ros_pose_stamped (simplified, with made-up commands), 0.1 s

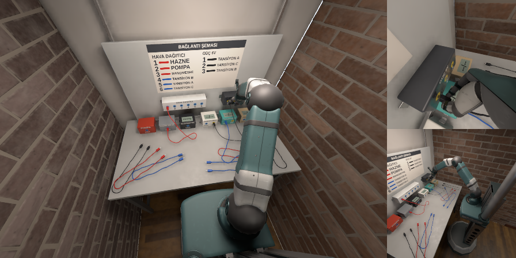R 736 -198 203, 54 45 -71, 6 -86 -50, 4, tips 16 31 124, 17 54 126, 7 45 62. Base. Head -7 50. Camera 16 163 811, 64 -8 -77, -12 -99 0
pose: {position: {x: 0.7364, y: -0.1983, z: 0.2027}, orientation: {x: -0.923, y: 0.047, z: -0.282, w: 0.257}}
gripper: {position: 0.0038}
thumb: {thumb_x: 0.0161, thumb_y: 0.0308, thumb_z: 0.1239}
index: {index_x: 0.0171, index_y: 0.0543, index_z: 0.1261}
middle: {middle_x: 0.0067, middle_y: 0.0449, middle_z: 0.0622}
base: {forward: 0.0000, left: 0.0000, turn_left: 0.000}
head: {pan: -0.119, tilt: 0.874}

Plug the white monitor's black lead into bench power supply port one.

pose: {position: {x: 0.7404, y: -0.1971, z: 0.2031}, orientation: {x: -0.920, y: 0.056, z: -0.288, w: 0.260}}
gripper: {position: 0.0000}
thumb: {thumb_x: 0.0196, thumb_y: 0.0509, thumb_z: 0.1174}
index: {index_x: 0.0207, index_y: 0.0318, index_z: 0.1160}
middle: {middle_x: 0.0067, middle_y: 0.0449, middle_z: 0.0621}
base: {forward: 0.0001, left: 0.0000, turn_left: 0.001}
